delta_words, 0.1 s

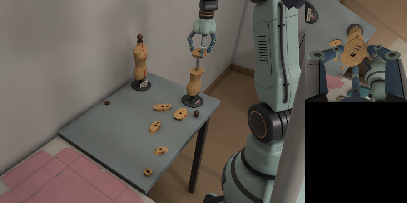R 215 476 973, 0 100 0, 81 0 -59, 62, tips 0 -40 146, 33 19 146, -34 18 146. Base. Camera 1576, 1 61 79, 100 -1 0

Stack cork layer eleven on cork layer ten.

R down 25 tipaway 0 close 15t500510498i491492497m509493498
